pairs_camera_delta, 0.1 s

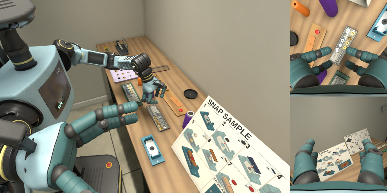R -23 80 231, 100 0 4, 3 81 -58, 112, tips 19 -66 131, 19 66 131, -19 66 131, -19 -66 131. L 62 23 843, 36 77 52, -66 61 -44, 28, tips 19 22 109, 19 -22 109, -19 -22 109, -19 22 109. Base. Camera 703, -4 -75 -66

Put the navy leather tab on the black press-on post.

R: position x=+0 y=+0 z=+0 rotation rx=+0.0 ry=+0.1 rz=+0.0 | L: position x=-2 y=-56 z=+39 rotation rx=+4.6 ry=+1.1 rz=-0.1 grip=+1 thumb thumb_x=+0 thumb_y=+0 thumb_z=+0 index index_x=+0 index_y=+0 index_z=+0 middle middle_x=+0 middle_y=+0 middle_z=+0 ring ring_x=+0 ring_y=+0 ring_z=+0 | base forward=+0 left=+0 turn_left=+0.0
